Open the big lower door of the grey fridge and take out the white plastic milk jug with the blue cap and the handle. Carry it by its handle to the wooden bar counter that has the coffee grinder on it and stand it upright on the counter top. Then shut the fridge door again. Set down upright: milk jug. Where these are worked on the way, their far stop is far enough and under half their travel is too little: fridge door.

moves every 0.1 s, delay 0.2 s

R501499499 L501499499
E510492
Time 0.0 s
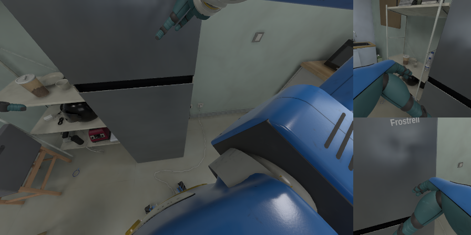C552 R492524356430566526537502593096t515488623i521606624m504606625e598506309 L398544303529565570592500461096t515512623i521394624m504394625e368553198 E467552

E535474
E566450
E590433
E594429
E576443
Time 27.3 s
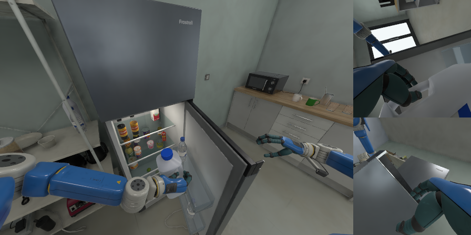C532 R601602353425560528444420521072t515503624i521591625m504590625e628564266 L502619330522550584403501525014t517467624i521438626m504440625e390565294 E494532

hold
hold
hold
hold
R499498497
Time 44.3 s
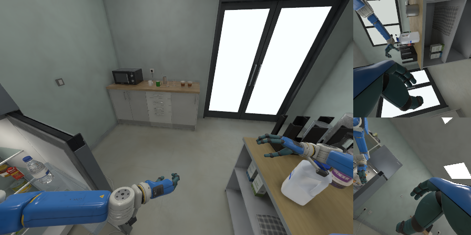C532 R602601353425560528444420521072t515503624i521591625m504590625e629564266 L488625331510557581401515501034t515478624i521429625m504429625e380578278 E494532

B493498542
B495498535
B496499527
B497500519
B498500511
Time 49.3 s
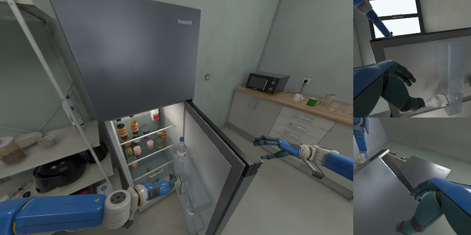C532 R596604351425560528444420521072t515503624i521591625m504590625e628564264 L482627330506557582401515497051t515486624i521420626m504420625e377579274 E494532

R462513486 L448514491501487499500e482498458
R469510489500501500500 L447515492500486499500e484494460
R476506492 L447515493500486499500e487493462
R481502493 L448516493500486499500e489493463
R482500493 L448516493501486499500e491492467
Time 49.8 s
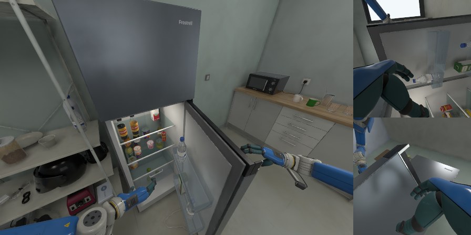C532 R579611346425560529444420521072t515503624i521591625m504590625e631563259 L456634327489557581405517475080t515501624i521406625m504406625e368579253 E494532

R483498494500501500500 L447515492501486499500
R481498493 L447515492501486499500
R471499491500502500500i501501500 L447515493500486499500
R461499490499503501500 L447515493500487499500
R452499489499504501500 L446515494501487499500e497490486
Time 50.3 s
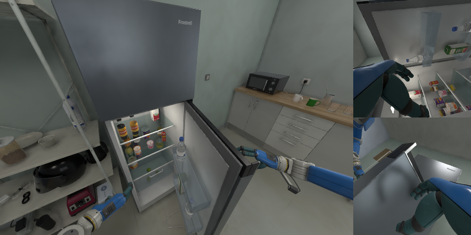C532 R568611343426560530445420523071t515503624i520589625m504590625e631562257 L426643323469557576415519451081t515501624i521406625m504406625e363574234 E494532

R446498490499504501500i501502500 L445516493501486499500
R444499491499504501500i501503500 L448515493500486499500
R445498494500505501500 L452513494500488499500
R445498497500505501500 L462510495500490499500
R446498499499505501500i500502500 L473507496500493500500
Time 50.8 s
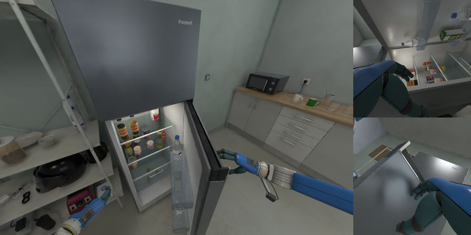C532 R543612339427559534448419528072t515503624i521590625m504590625e630569255 L400651320454557568429521433081t515501624i521406625m504406625e362570228 E494532

R446499501499504501500 L486503498
R447499504499505502500i500501500 L495501499
R447500506499505502500i500499500
R447499509499505501500i500499500
R447499511500505501500
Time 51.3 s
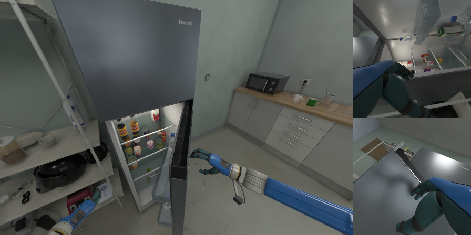C532 R516612341428557539453418534072t515503624i521591625m504590625e622589261 L393653319450557565433521429081t515501624i521406625m504406625e362569227 E494532

R447499514500505501500
R448500516499505502500
R450499518499505501500i500502500
R452499521499505501500
R453499523500505501500
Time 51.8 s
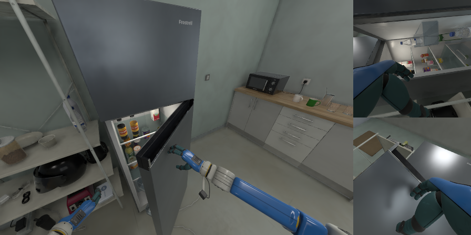C532 R493612348430556544458418538072t515503624i521589625m504590625e606607269 L393653319450558565433521429081t515501624i521406625m504406625e362569227 E494532

R454499525500505502500
R455499526499506502500
R455498525499506502500
R455498522499505501500i499502500
R457497522500505501500i500501500
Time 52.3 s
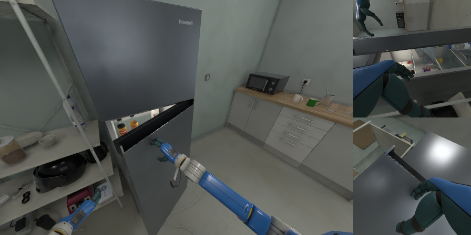C532 R467612362433555550464417543072t515503624i521590625m504590625e573622279 L393653319450558565433521429081t515501624i521406625m504406625e363569227 E494532

R462497523500505501500
R468498525500504502500i500499500
R473498526500504502500
R479498525500504501500
R483498522500503501500
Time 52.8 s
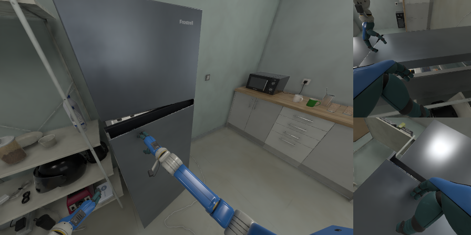C532 R450612373436554554469417546072t515503624i521591625m504590625e552623283 L393653319450558565433521429081t515501624i521406625m504406625e363569227 E494532

R488498517500502501500
R491498514500502501500
R493498510
R495498508
R496498507500501500500
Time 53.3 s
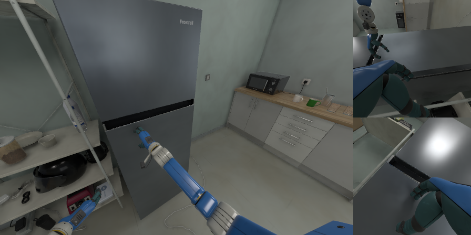C532 R441612383437553557472417548072t515503624i521590625m504590625e538619287 L394653319450558565433521429081t515501624i521406625m504406625e363569226 E494532

R497498506500502501500e491494504
R499498503e494496503
R501498499e499499501
R508498490e507505495
R514498479e517512489
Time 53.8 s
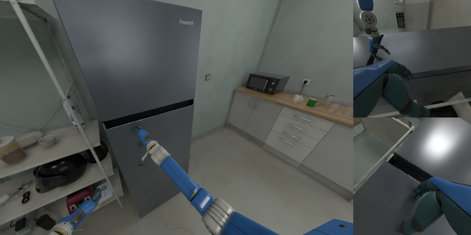C532 R439612386438553558474416548072t515503624i521590625m504590625e535616289 L394654319450558565433521429081t515501624i521406625m504406625e363569227 E494532

R522498466
R528499457
R531498453
R529498455
R523499464
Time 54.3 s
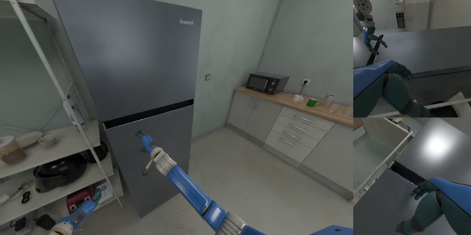C532 R448612372438553558474416548072t515503624i521590625m504590625e544623281 L394653319450558565433521429081t515501624i521406625m504406625e363569226 E494532

R516499474
R509499487
hold
hold
hold
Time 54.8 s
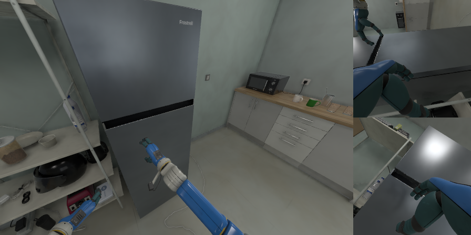C532 R456612359438553558474416548072t515503624i521590625m504590625e555629270 L393653319450557565433521429081t515501624i521406625m504406625e363569227 E494532

hold
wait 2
R503498499 L503498499
R504499499 L503498499
hold
hold
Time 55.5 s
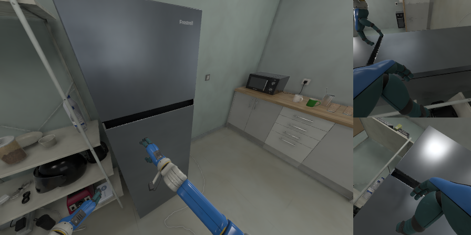C532 R457611359438553558474416548072t515503624i521590625m504590625e555629270 L394653319450558565433521429081t515501624i521406625m504406625e363570227 E494532

hold
hold
hold
hold
hold
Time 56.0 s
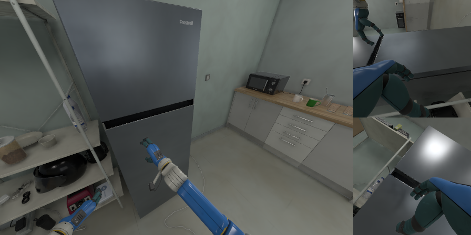C532 R457612359438553558474416548072t515503624i521590625m504590625e556629269 L394653319450558565433521429081t515501624i521406625m504406625e363570227 E494532

hold
hold
hold
hold
hold
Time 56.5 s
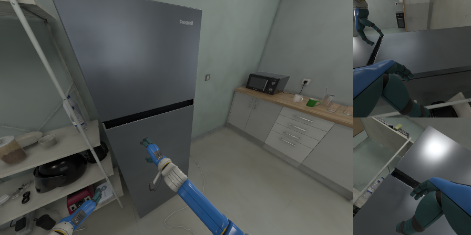C532 R457612359438553558474416548072t515503624i521590625m504590625e556629269 L394653319450558565433521429081t515501624i521406625m504406625e363570227 E494532

done
